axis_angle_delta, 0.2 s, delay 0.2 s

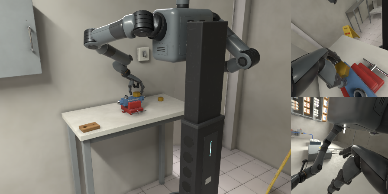R 276 -129 1229, 83 54 -12, -34 66 67, 96, tips 17 -13 122, 29 106 123, 6 107 125, -18 107 121. L 454 7 971, -1 1 -100, 32 95 0, 54, tips 16 -11 124, 27 -81 125, 6 -81 125, -13 -40 66. Base. Camera -834 924 1420, 76 -59 -29, -62 -79 -1

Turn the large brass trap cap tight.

right position: 0.0 -0.1 0.0; rotation: 0.01 0.38 -0.92 0.1; thumb: 0.0 0.0 0.0
left position: -0.1 -0.1 0.0; rotation: -0.01 -0.02 1.00 22.6; gripper: 5.3; thumb: 0.0 0.1 0.0; index: 0.0 0.0 0.0; middle: 0.0 0.0 0.0; ring: 0.0 0.0 -0.1
base: 0.0 0.0 0.0
